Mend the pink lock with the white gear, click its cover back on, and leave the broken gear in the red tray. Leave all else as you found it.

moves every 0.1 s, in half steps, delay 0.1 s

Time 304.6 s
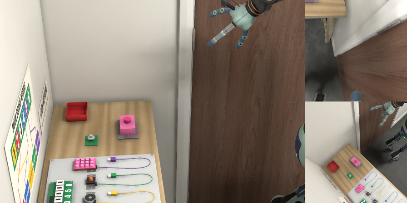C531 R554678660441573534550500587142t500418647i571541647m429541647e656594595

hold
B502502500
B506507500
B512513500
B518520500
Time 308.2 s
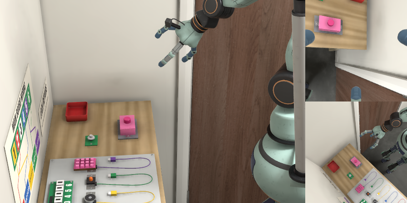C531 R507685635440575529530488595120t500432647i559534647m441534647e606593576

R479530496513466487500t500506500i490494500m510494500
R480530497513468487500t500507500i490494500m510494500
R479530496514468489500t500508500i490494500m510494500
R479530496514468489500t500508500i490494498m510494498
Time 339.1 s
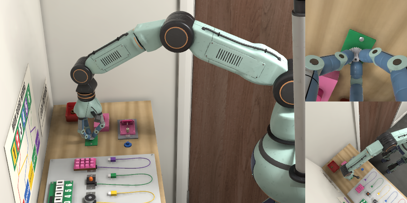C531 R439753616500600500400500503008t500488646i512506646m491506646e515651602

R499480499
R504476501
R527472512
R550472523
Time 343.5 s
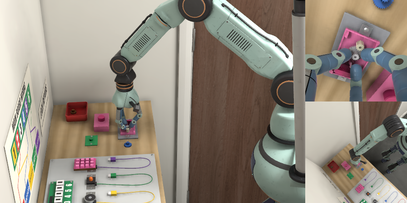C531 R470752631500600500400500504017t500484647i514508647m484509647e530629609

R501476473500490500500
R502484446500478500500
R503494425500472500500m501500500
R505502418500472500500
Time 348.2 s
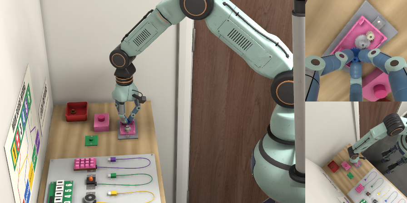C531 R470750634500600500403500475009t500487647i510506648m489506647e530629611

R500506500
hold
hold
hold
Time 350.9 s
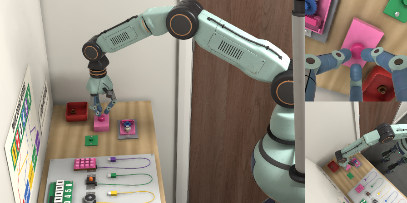C531 R446745641501600500400501504016t500484646i514508647m486508647e520648614

R499500499
hold
hold
hold
R501504501500502500500t500489500i510505499m491505500
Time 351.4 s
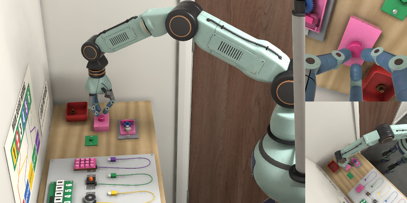C531 R446745641500600500400500503016t500484646i514508647m486508647e520647614

R501508501
R500508500m492505500
R500510500i504502500
R500516500
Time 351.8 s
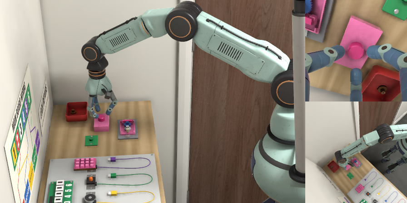C531 R446747641500600500400500504037t500473646i523513646m477513647e520648614

R500522500
R500522500
R500520500
R500512500
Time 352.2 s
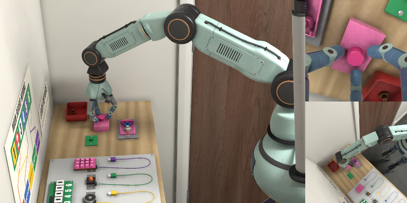C531 R446752641500600500400500504038t500473646i523513646m477514647e519651614

hold
hold
Rt500504500i497499500m504498500
hold
Rt500504500
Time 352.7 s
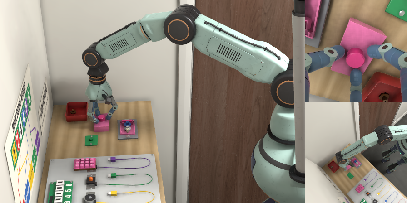C531 R446752642500600500400500504034t500476646i522512646m478512646e519651614

Rt500504500i497498500m504498500
Rt500504500i497498500m504498500
Rt500504500m504498500
Rt500499500i497498500m504497500
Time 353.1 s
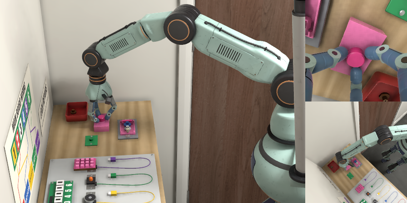C531 R446752642500600500400500504027t500479647i519511646m482511646e519651614

Ri497498501m504497500
Ri501501500m504497500
Rm504498500
Ri499500500m501500500
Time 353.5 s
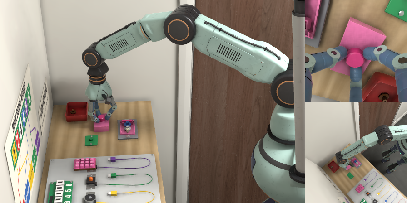C531 R446752642500600500400500504025t500477647i519511646m486508647e519651614

Rt500510496i487492494m512493493
Rt500520491i475486486m522487485
Rt500526486i469482477m530483476
R500498500i470482478m529483477
R500490500
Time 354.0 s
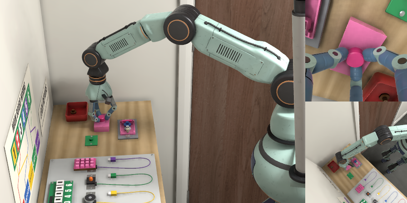C531 R446752641500600500400500504019t500480646i515510645m488507645e519651614

R500476500t500522488i474483481m525485481
R500460500t500517492i480486487m519489487
R516456496
R541460487
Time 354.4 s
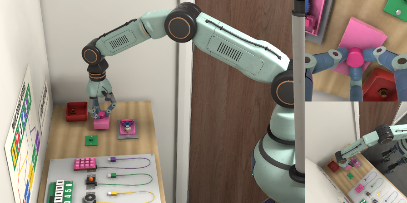C531 R446746641500600500400500504019t500480646i515510645m488507645e521646614

R566474478
R582488474t500520490i477485484m522487484
R582500474t500519491i478485486m521488486
R575506475t500521489i475484483m523486483
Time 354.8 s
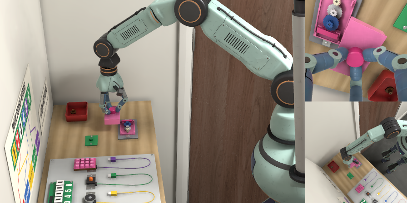C531 R459742637500600500400500504019t500479646i515510645m488507645e528633611

R552514484t500520489i477484484m522487484
R524520493t500521489i476483483m523486483
R504518499t500520490i477484485m522487485
Rt500517492i480486487m519489488
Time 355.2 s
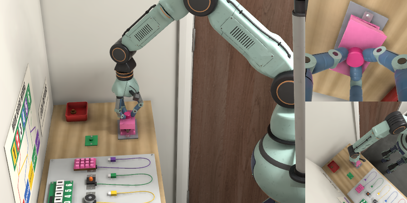C531 R470744634500600500400500504019t500480646i515510645m488507645e533626610

hold
R500500500
hold
R499504501500496500500
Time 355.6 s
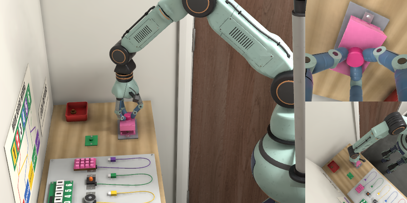C531 R470746634500600500400500504019t500479646i515510645m488507645e532627610

R497508503500494500500
R497512503500494500500
R499516501
R500516500
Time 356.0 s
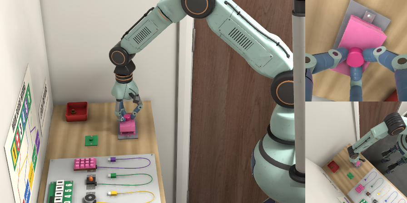C531 R470748634500600500400500501019t500479646i515510645m488507645e531629611

R500514500
R500514500
R500520500t500520490i477483484m522487485
R500526500t500522488i475482481m525485482
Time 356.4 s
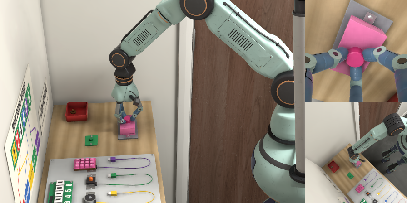C531 R470749634500600500400500501019t500479646i515509645m488507645e530630611

R500534500t500525487i471482479m528484478
R500534500
R500534500i471483479
Rt500524487
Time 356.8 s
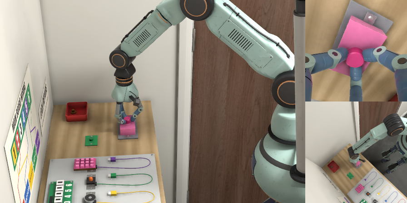C531 R470750634501600500400501501018t500479645i515509645m488507645e530630611

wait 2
R500522500
R500510500
R500502500
R501496501
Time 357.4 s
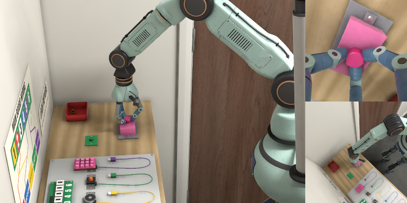C531 R470750634501600500400501501018t500479645i515509645m488506645e530630611

R501494501
Rt500522490i474484482m525486482
Rt500524487i471482478m527484478
hold
Rt500519491i477486485m522487485
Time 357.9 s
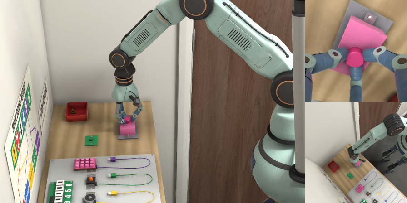C531 R470749634500600500400500501018t500479645i515509645m488507645e530629611

Rt500507498i492495496m508495496
Rt500499500i501500500m499501500
R500496500t500497500i502501500m497502500
Rt500495499i504502499m496502499
Rt500493500i506503500m489506500
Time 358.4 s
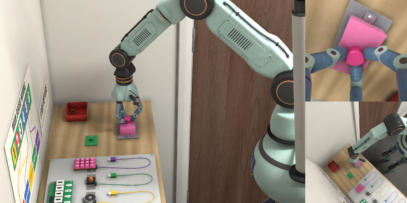C531 R470749634500600500400500501025t500476646i518511646m486508645e531629611

Ri507503500m490505501
Rt500499501i505502501
R500500500i502501501m497502501
R500490500
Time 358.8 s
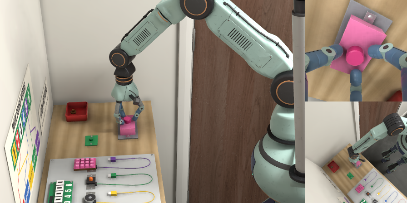C531 R470749634500600500400500501039t500472646i524514646m476513646e531629611

R500476500
R500462500
R504452499500500503500
R524444490504502513500
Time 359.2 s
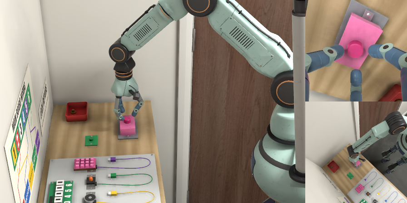C531 R470741634499600500400499501039t500473646i524514647m476514646e534625609

R546440481509502525500
R561436475512502531500
R563434475512504534500
R554444480510504530500
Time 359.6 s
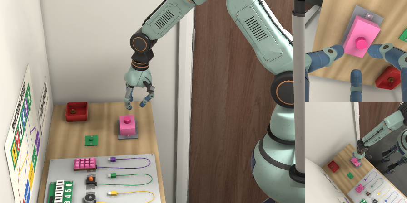C531 R481727630477597509403477502039t500473646i524514647m476514646e554606602

R539460485509502520500
R520478491504500510500
R506494497
hold
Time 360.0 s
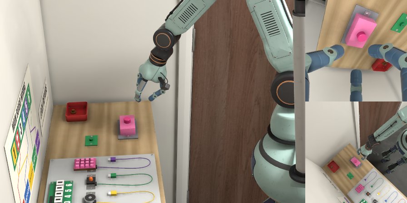C531 R486721628468594513406467502039t500473646i524514647m476514646e563601598

hold
hold
hold
hold
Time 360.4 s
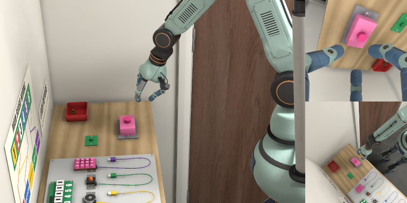C531 R486721628468594512405468502039t500473646i524514647m476514646e563601598

hold
hold
hold
hold
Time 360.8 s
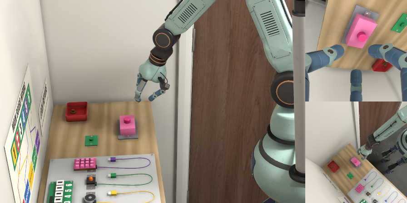C531 R486721628468594512405468502039t500473646i524514647m476514646e563601598

done
